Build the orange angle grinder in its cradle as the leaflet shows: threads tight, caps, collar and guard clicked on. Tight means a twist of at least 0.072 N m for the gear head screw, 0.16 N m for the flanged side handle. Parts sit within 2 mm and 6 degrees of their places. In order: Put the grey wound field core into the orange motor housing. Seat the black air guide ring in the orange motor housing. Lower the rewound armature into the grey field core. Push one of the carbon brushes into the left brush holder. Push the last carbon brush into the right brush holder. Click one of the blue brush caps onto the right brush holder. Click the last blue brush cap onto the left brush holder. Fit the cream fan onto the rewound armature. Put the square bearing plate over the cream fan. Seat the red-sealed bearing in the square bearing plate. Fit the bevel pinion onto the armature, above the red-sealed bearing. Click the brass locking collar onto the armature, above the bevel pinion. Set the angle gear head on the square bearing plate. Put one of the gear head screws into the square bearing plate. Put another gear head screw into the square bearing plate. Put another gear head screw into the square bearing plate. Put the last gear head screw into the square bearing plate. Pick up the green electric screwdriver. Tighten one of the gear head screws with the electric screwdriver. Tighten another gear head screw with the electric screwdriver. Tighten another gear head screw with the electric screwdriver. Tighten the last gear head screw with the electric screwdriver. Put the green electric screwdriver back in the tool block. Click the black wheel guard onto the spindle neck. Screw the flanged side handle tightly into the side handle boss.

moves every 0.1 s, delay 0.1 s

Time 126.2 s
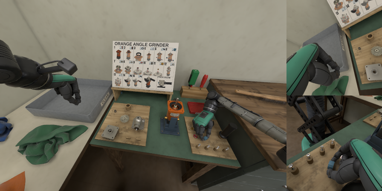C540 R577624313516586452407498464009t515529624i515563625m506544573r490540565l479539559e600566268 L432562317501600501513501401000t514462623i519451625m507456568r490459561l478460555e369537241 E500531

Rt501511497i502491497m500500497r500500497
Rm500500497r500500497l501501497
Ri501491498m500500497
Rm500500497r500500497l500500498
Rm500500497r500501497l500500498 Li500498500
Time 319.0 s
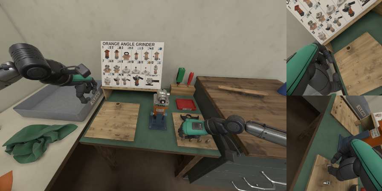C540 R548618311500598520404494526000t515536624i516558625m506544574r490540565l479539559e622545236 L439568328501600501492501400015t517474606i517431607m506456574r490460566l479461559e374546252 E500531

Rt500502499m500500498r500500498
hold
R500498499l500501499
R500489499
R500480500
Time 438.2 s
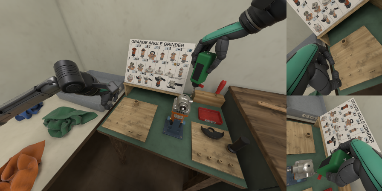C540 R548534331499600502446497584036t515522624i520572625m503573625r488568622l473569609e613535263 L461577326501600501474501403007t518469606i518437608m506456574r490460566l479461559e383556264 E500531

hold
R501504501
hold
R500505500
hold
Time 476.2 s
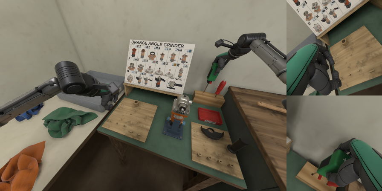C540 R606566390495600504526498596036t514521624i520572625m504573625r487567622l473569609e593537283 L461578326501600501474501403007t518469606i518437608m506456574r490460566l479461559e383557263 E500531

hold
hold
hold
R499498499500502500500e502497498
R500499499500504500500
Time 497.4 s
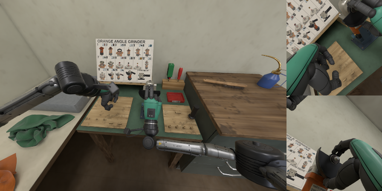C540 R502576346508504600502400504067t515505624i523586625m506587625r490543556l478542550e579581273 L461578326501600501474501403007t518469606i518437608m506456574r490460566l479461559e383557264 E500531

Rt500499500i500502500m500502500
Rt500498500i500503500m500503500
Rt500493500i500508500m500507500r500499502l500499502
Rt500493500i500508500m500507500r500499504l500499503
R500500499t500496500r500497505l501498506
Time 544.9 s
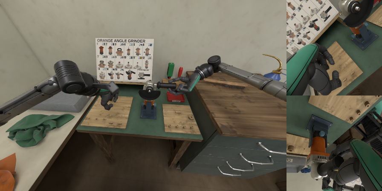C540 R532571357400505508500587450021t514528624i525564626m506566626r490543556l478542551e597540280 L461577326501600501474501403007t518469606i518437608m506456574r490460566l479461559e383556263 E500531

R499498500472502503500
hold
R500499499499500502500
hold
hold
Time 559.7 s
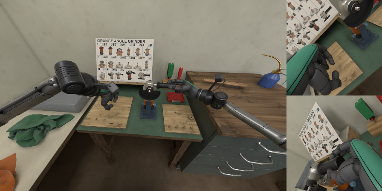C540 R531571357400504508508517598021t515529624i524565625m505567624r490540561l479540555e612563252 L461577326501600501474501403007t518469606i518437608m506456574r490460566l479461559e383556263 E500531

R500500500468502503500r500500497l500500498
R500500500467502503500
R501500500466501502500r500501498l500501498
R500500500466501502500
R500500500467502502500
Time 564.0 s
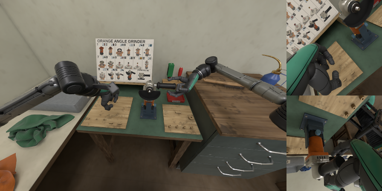C540 R531572358400505509499584445049t515515624i523579626m506578625r490539565l478540559e592544283 L461577326501600501474501403007t518469606i518437608m506456574r490460566l479461559e383557263 E500531

R528493497499500500500
R528486497
R523476498
R518468499
R513471499
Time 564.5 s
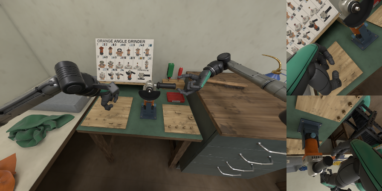C540 R544566357401505509499583444049t515515624i523579626m506578625r490540566l479539560e595541281 L461577326501600501474501403007t518469606i518437608m506456574r490460566l479461559e383557263 E500531

R509479499
R504488499
hold
hold
R500500500
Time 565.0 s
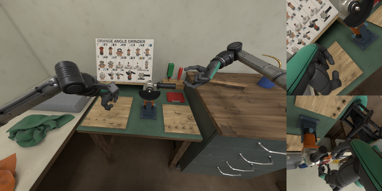C540 R548556356401505509500583444049t515515624i523579626m506578625r490540566l479539560e596538281 L461577326501600501474501403007t518469606i518437608m506456574r490460566l479461559e383557263 E500531

hold
hold
hold
hold
hold
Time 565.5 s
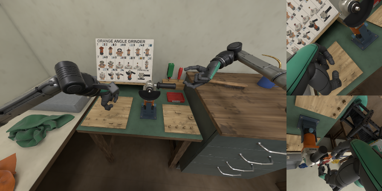C540 R549556356400505509500583444049t515515624i523579626m506578625r490540566l479539560e595538281 L461577326501600501474501403007t518469606i518437608m506456574r490460566l479461559e383557263 E500531

hold
hold
hold
hold
hold
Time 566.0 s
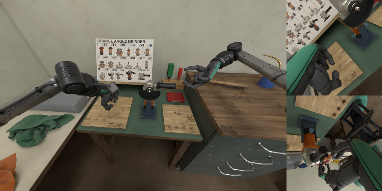C540 R548556356400505508499583444049t515515624i523579626m506578625r490540566l479539560e595538281 L461577326501600501474501403007t518469606i518437608m506456574r490460566l479461559e383557263 E500531

done
